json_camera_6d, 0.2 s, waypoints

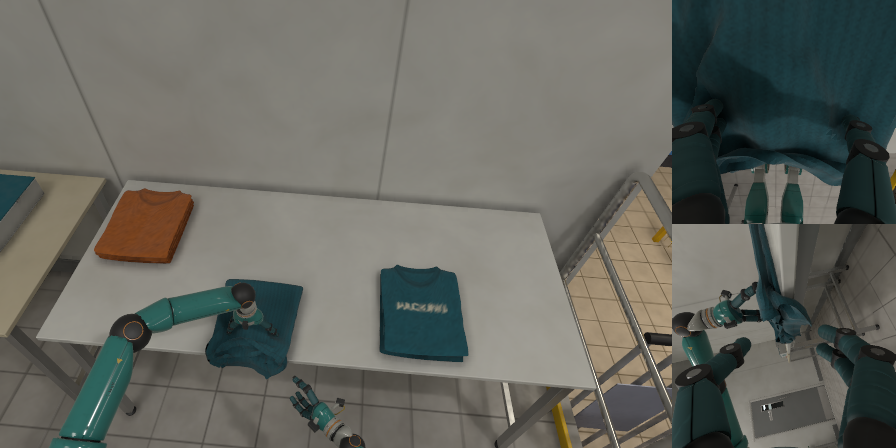R -118 499 1313, -69 -47 54, -6 79 61, 74, tips 0 -46 146, 12 45 146, -12 45 147. L -271 348 1417, -3 62 78, 99 9 -4, 126, tips 0 75 145, 12 -74 146, -12 -74 146. Base. Camera 1332, 4 -67 -74
{"right": {"position": [-0.118, 0.499, 1.313], "rotation": [0.717, -0.390, 0.578, -0.061, 0.790, 0.610], "gripper": 0.074, "thumb": [0.000, -0.046, 0.146], "index": [0.012, 0.045, 0.146], "middle": [-0.012, 0.045, 0.147]}, "left": {"position": [-0.271, 0.348, 1.417], "rotation": [0.096, -0.775, 0.624, 0.995, 0.094, -0.037], "gripper": 0.126, "thumb": [0.000, 0.075, 0.145], "index": [0.012, -0.074, 0.146], "middle": [-0.012, -0.074, 0.146]}, "base": [0.000, 0.000, 0.000]}

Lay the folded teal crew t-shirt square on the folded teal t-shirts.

{"right": {"position": [-0.118, 0.499, 1.313], "rotation": [0.717, -0.390, 0.578, -0.061, 0.790, 0.610], "gripper": 0.075, "thumb": [0.000, -0.046, 0.146], "index": [0.012, 0.045, 0.147], "middle": [-0.012, 0.045, 0.147]}, "left": {"position": [-0.270, 0.355, 1.425], "rotation": [0.096, -0.781, 0.617, 0.995, 0.092, -0.037], "gripper": 0.126, "thumb": [0.000, 0.075, 0.145], "index": [0.012, -0.074, 0.146], "middle": [-0.012, -0.074, 0.146]}, "base": [0.001, 0.000, 0.000]}
